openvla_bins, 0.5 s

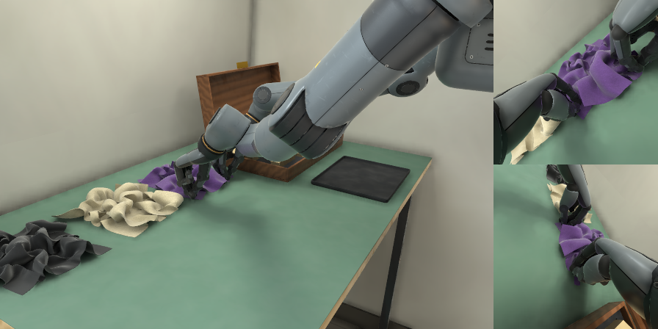R -44 26 1171, -5 94 34, -94 7 -34, 0, tips 16 55 119, 25 59 124, 6 60 122, -14 43 56. L -127 69 1048, -4 94 35, 85 21 -49, 0, tips 18 -52 120, 25 -61 123, 6 -46 122, -14 -43 56. Base. Camera 1224, 4 -94 -34

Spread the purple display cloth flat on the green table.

128 122 125 128 128 128 0 128 128 128 128 128 128 128 128 128 128 128 128 128 122 125 128 128 128 0 128 128 128 128 128 128 128 128 128 128 128 128 128 128 128
